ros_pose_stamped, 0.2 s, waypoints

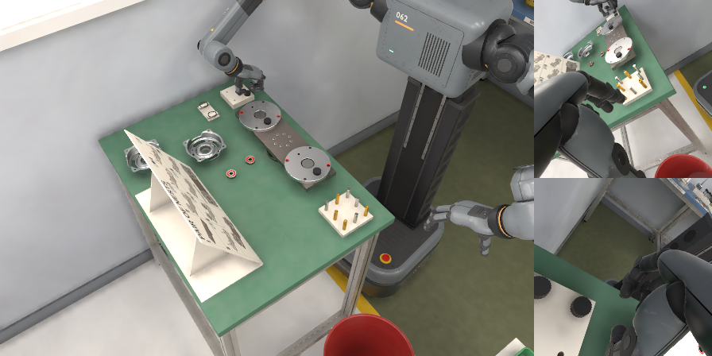R 339 -462 66, 1 1 -100, -95 30 0, 19, tips 18 22 108, 26 70 109, 6 44 74, -13 41 67. L 449 380 242, 0 0 -100, 0 100 0, 96, tips 17 13 122, 29 -106 123, 6 -107 125, -18 -107 121. Base. Camera 1110 502 1124, -41 -47 -78, -74 68 -3
right_pose: {position: {x: 0.3387, y: -0.4618, z: 0.0657}, orientation: {x: -0.590, y: 0.807, z: 0.004, w: 0.007}}
right_gripper: {position: 0.0188}
right_thumb: {thumb_x: 0.0176, thumb_y: 0.0219, thumb_z: 0.1077}
right_index: {index_x: 0.0261, index_y: 0.0705, index_z: 0.1091}
right_middle: {middle_x: 0.0056, middle_y: 0.0439, middle_z: 0.0744}
right_ring: {ring_x: -0.0131, ring_y: 0.0405, ring_z: 0.0668}
left_pose: {position: {x: 0.4492, y: 0.3801, z: 0.2416}, orientation: {x: 0.002, y: -1.000, z: 0.000, w: 0.000}}
left_gripper: {position: 0.0960}
left_thumb: {thumb_x: 0.0169, thumb_y: 0.0127, thumb_z: 0.1220}
left_index: {index_x: 0.0291, index_y: -0.1060, index_z: 0.1235}
left_middle: {middle_x: 0.0056, middle_y: -0.1069, middle_z: 0.1246}
left_ring: {ring_x: -0.0180, ring_y: -0.1070, ring_z: 0.1210}
base: {forward: 0.0000, left: 0.0000, turn_left: 0.000}

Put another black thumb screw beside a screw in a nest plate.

right_pose: {position: {x: 0.3278, y: -0.4884, z: 0.0428}, orientation: {x: -0.721, y: 0.693, z: 0.001, w: 0.003}}
right_gripper: {position: 0.0191}
right_thumb: {thumb_x: 0.0173, thumb_y: 0.0212, thumb_z: 0.1073}
right_index: {index_x: 0.0267, index_y: 0.0711, index_z: 0.1089}
right_middle: {middle_x: 0.0056, middle_y: 0.0435, middle_z: 0.0745}
right_ring: {ring_x: -0.0132, ring_y: 0.0405, ring_z: 0.0669}
left_pose: {position: {x: 0.4492, y: 0.3803, z: 0.2416}, orientation: {x: 0.002, y: -1.000, z: 0.000, w: 0.000}}
base: {forward: -0.0002, left: 0.0000, turn_left: 0.000}
